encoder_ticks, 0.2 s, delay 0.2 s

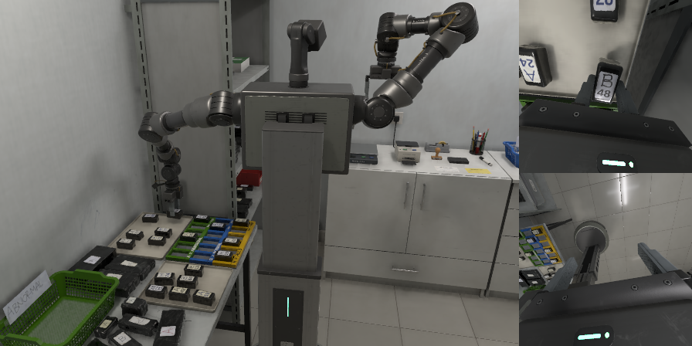R joints -17 137 55 132 -73 50 170, 339 -306 1389, 0 0 -100, 0 -100 0, 110. L joints 51 66 -100 72 -42 -2 -2, 367 598 811, 0 0 -100, 99 -15 0, 37. Torso joints 905. Base. Camera -1336 -99 1729, 91 15 -37, 16 -99 -1
1860,3601,2674,3550,1216,2620,3981,110,2628,2794,913,2866,1571,2025,2028,37,905,0,0,2048

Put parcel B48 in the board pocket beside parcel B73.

1859,3601,2674,3550,1216,2620,3980,110,2633,2863,938,3107,1526,1896,2152,34,905,0,0,2048
